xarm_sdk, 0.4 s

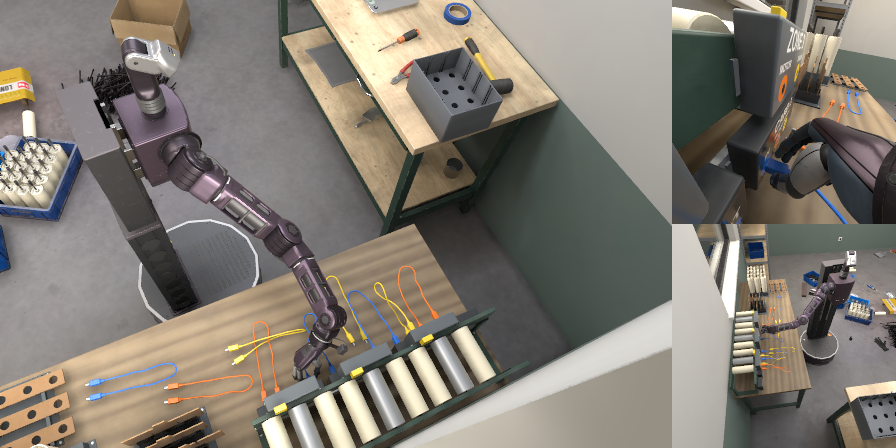R 129 -728 818, -7 -51 -86, -99 13 0, 18, tips 10 25 104, 19 55 106, 7 56 105, -8 36 47, -18 35 43. Base. Camera -48 -955 2232, 30 38 -87, 86 -50 8
arm.set_servo_cartesian([129.2, -727.5, 817.6, -180.0, -30.8, -97.6])
arm.set_gripper_position(194)
arm.move_thumb(9.9, 24.8, 103.9)
arm.move_index(18.9, 55.3, 105.8)
arm.move_middle(6.8, 56.2, 105.0)
arm.move_ring(-8.4, 35.7, 47.1)
arm.move_little(-18.2, 34.7, 42.7)
base.move(0.0, 0.0, 0.0)

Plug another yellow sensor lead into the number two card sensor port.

arm.set_servo_cartesian([135.1, -668.0, 832.8, -180.0, -30.9, -97.6])
arm.set_gripper_position(220)
arm.move_thumb(11.9, 22.1, 103.9)
arm.move_index(19.9, 56.6, 104.8)
arm.move_middle(5.8, 55.2, 105.0)
arm.move_ring(-8.3, 35.5, 51.5)
arm.move_little(-18.1, 33.7, 46.7)
